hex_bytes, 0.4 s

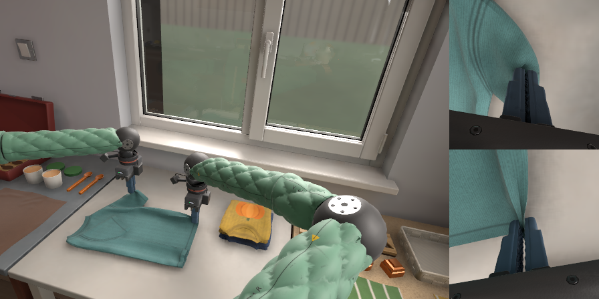R -55 656 736, -1 100 -4, 20 4 98, 5. L -308 631 851, 0 100 0, 20 0 98, 2. Base. Camera 686, 3 46 89, 100 -7 0

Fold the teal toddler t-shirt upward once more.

80577A750800800800F427FF692665800800800F7E800800800
